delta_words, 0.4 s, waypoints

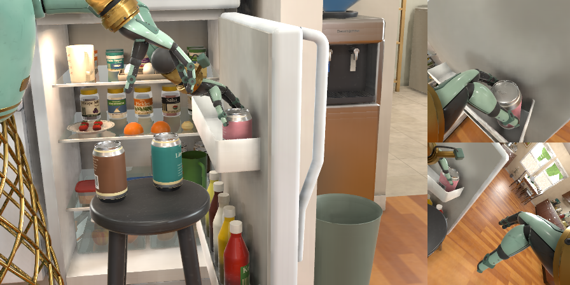R -95 155 862, 0 100 0, 99 0 11, 81, tips 13 -10 103, 18 89 104, 3 90 105. L 37 279 1146, 52 81 -26, -44 0 -90, 79, tips 13 7 104, 18 -86 105, 3 -85 105. Camera 1110, -1 28 96, 100 2 0

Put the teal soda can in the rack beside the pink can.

R left 1 away 1 tipaway 0 L left 51 up 53 away 10 cw 1 tipleft 1 open 1t500502500i501498500m500497500
